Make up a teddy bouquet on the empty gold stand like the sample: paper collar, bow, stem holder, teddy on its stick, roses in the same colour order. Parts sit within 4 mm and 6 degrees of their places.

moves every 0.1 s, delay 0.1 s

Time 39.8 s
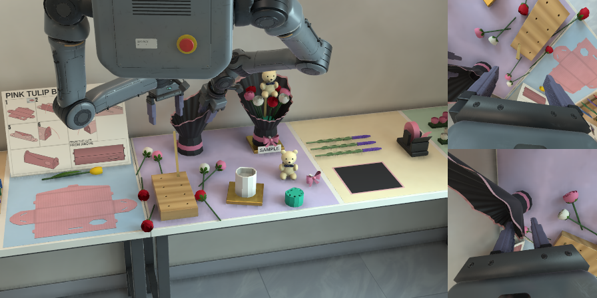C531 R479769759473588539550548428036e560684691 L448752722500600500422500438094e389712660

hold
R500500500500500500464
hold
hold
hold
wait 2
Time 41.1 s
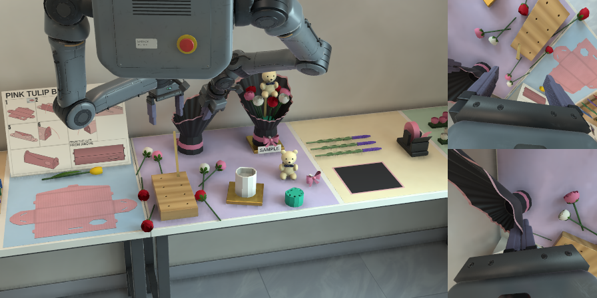C531 R479768759473588539550548428005e560684691 L448752722500600500422500438094e389712660

R506479496499493499500e511487505
R511473492499488498500e518481505
R520471485498482497500
R526471479497478497500
R532472476497476498500
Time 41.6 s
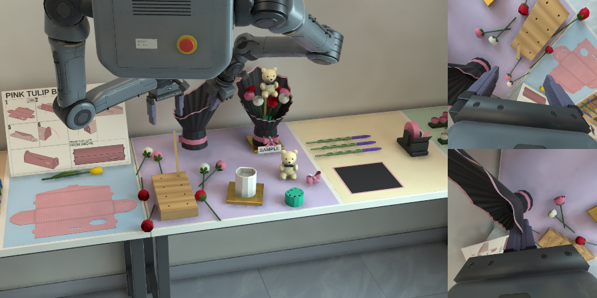C531 R487754752468590528570543443005e571674692 L448752722500600500422500438094e389712660

R535473473498476498500
R537476471498477499500
R538479470498478500500
R538481470498478501500
R539482470498478502500
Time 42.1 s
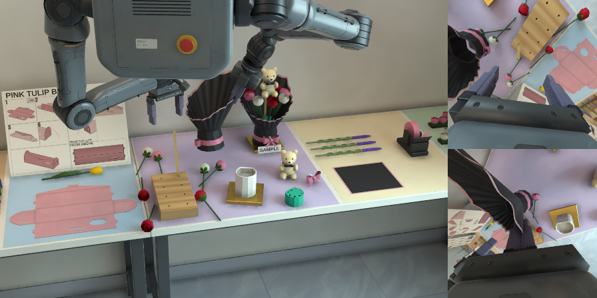C531 R507741736460591509588541476005e588660682 L448752722500600500422500438094e389712660

R540484470499477503500
R541486469499476504500
R540490469500475505500
R537495471500474506500
R530504476500476506500
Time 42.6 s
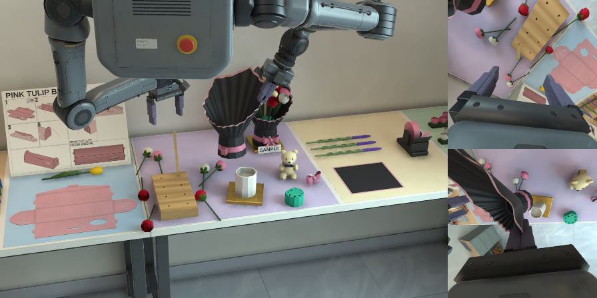C531 R529735719454588488586548518005e598649669 L448752721500600500422500438094e389712660

R522510483500480505500
R513514489500487503500
R506514495501493502500
R502510498
R501506500
